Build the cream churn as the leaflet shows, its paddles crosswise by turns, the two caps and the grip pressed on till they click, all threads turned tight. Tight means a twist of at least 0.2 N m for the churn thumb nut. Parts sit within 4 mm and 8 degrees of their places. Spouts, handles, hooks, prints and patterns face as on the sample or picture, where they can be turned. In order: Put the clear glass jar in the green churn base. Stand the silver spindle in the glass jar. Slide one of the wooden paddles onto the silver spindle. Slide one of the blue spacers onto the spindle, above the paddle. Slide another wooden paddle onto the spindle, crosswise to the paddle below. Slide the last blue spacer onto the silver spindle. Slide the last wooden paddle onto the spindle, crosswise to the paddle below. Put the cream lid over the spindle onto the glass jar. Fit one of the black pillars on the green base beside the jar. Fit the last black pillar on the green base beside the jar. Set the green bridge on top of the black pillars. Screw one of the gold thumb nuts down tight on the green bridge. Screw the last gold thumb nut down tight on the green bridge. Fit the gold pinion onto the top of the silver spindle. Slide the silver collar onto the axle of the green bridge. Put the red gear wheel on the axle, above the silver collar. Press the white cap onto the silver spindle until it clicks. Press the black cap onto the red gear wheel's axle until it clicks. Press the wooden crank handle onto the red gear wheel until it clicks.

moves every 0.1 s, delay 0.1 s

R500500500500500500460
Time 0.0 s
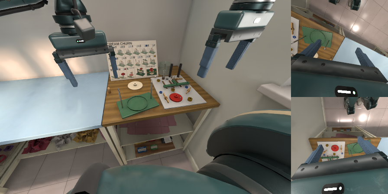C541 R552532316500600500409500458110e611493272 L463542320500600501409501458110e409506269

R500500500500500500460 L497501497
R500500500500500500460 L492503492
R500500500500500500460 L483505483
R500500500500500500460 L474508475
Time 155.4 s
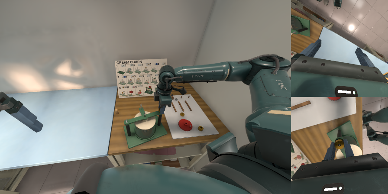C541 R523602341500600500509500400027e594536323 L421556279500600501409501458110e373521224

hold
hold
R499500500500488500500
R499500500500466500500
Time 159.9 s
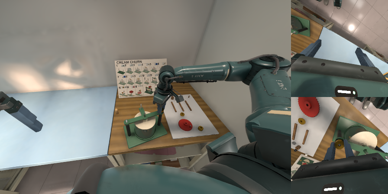C541 R523602341500600499433500426027e594536323 L421556279500600501409501458110e373521224

R500501501501557500500
R500501501501556499500
R500501501500557499500
R500501501500557499500e498498501
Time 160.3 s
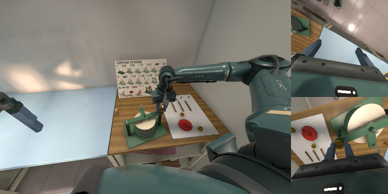C541 R523603341500600500400500497027e594537323 L421556279500600501409501458110e372522224

R500501501501557499500
R500501501501557499500
R500501501500556500500
R500501501500556500500e500499500
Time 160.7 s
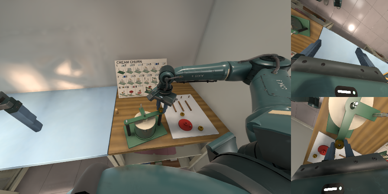C541 R523602341500600500429500570027e594536323 L421556279500600501409501458110e373521224

R500500501500557500500
R500500501500557500500
R500500501500557500500
R500500501501557500500e500498500
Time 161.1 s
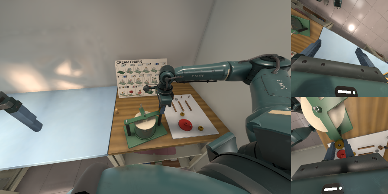C541 R523602341500600500502500600027e595536323 L421556279500600501409501458110e373521224

R500500501501557500500
R500500501501556500500
R500500501501556500500
R500500501501557500500e499497500
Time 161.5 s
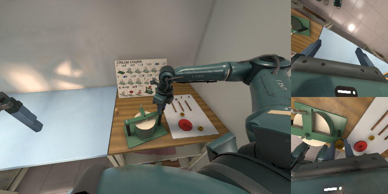C541 R523602341500600500573500568027e595536323 L421556279500600501409501458110e373521224

R500500502501557499500
R500500502500557499500
R500500502501557499500
R500500502501557499500
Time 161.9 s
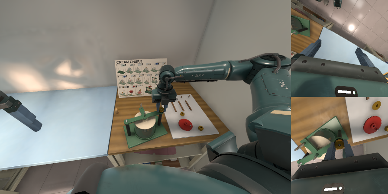C541 R523602341500600499600500504027e594535323 L421555279500600501409501458110e373521224

R500500501501556499500e499499501
R500500501500556499500
R500500501500557500500
R500500501500557500500e499497500
